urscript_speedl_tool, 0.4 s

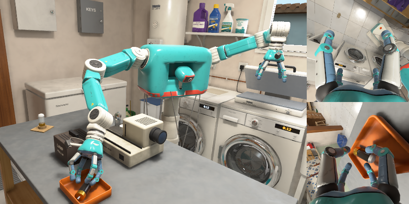R -201 446 602, -12 71 -70, 77 51 39, 51, tips 0 -32 122, 32 0 123, 0 32 123, -32 0 123. L 560 162 1042, 0 100 0, -90 0 -43, 126, tips 0 73 123, 73 0 123, 0 -73 123, -73 0 123. Base. Camera 499, 1 29 96, 100 -5 0

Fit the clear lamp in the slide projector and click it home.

speedl(in_tool([-0.033, -0.068, -0.103, -0.01, 0.03, 0.02]), a=5) # right
rq_move(151) # right
set_thumb([0.000, 0.001, 0.003]) # right
set_index([0.001, 0.000, 0.003]) # right
set_middle([0.000, 0.000, 0.000]) # right
set_ring([0.001, 0.000, 0.003]) # right
speedl(in_tool([0.000, 0.000, 0.000, 0.00, 0.00, 0.00]), a=5) # left
rq_move(0) # left
set_thumb([0.000, 0.000, 0.000]) # left
set_index([0.000, 0.000, 0.000]) # left
set_middle([0.000, 0.000, 0.000]) # left
set_ring([0.000, 0.000, 0.000]) # left
set_base([0.000, 0.000, 0.000])
